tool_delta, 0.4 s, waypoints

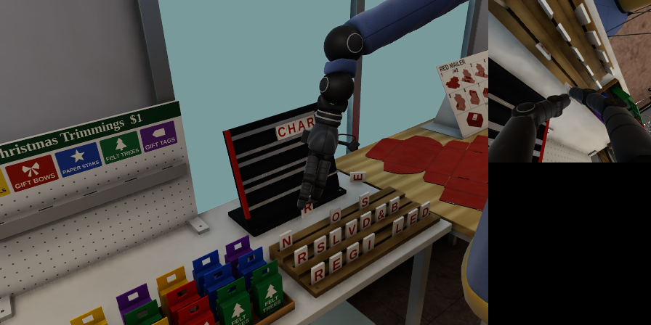R 116 492 815, -29 94 -19, -12 -24 -96, 22, tips 0 -9 175, 15 8 176, -15 63 178. Camera 627, -4 43 90, 100 9 0

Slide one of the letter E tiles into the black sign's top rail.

R532395403488501507485t500509496i500483491m500500500
